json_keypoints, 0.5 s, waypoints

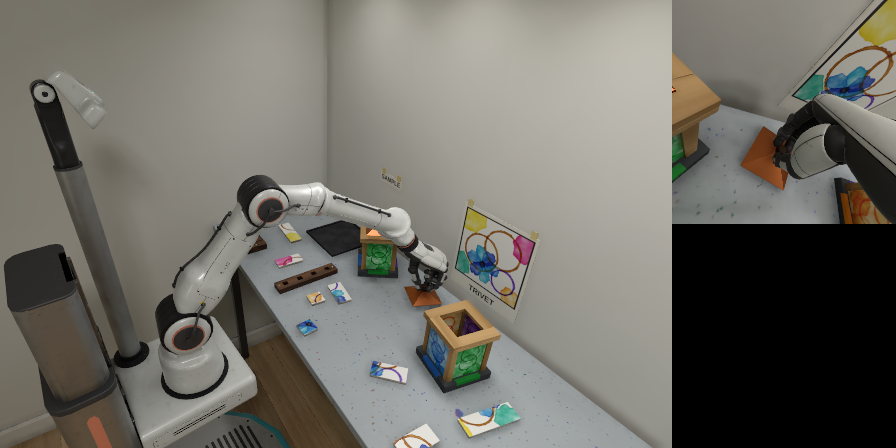R 783 -138 53, 0 0 -100, 89 -46 0, 7, tips 21 54 176, 34 83 178, 9 82 177, -14 57 88, -30 57 79. Base. Camera -94 -799 903, 53 68 -51, 80 -60 2
{"arm": {"points": [783.4, -138.3, 173.2, 771.1, -132.0, 53.2, 795.3, -144.6, 53.2], "thumb": [21.4, 53.6, 176.3], "index": [33.7, 82.7, 177.8], "middle": [8.7, 81.8, 177.4], "ring": [-14.1, 57.3, 88.0], "little": [-30.0, 57.2, 79.2]}, "base": [0.0, 0.0, 0.000]}

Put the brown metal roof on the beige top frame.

{"arm": {"points": [781.4, -141.4, 229.2, 772.7, -137.2, 109.1, 790.6, -146.1, 109.2], "thumb": [22.3, 66.6, 172.1], "index": [32.4, 75.8, 175.9], "middle": [8.6, 76.4, 174.9], "ring": [-13.9, 58.9, 81.1], "little": [-30.1, 59.1, 73.7]}}
